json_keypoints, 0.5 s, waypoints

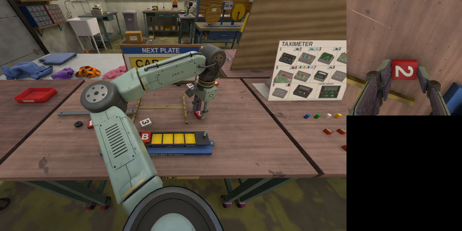R 655 -129 31, 0 0 -100, -91 -41 0, 45. Base. Head 0 45. Camera 238 0 420, 71 0 -71, 0 -100 0
{"arm": {"points": [654.4, -128.7, 150.6, 684.7, -115.3, 30.7, 625.2, -142.0, 30.5]}, "base": [0.0, 0.0, 0.000], "head": [-0.002, 0.783]}

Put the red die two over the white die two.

{"arm": {"points": [643.1, -115.5, 211.0, 663.6, -96.0, 91.2, 623.7, -134.3, 90.9]}, "base": [0.0, -0.1, 0.000]}
